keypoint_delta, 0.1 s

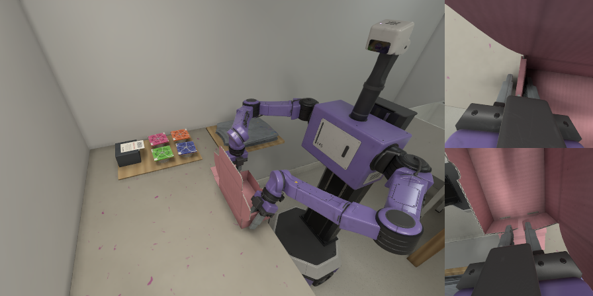R 76 669 685, 0 100 -1, -92 0 -39, 27. L 134 719 458, -47 83 -31, -38 13 92, 27. Base. Camera 1562, 2 61 79, 100 -3 0

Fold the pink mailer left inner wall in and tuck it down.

R497499499505500502496500499 L497505502501497488499496498 B500500500
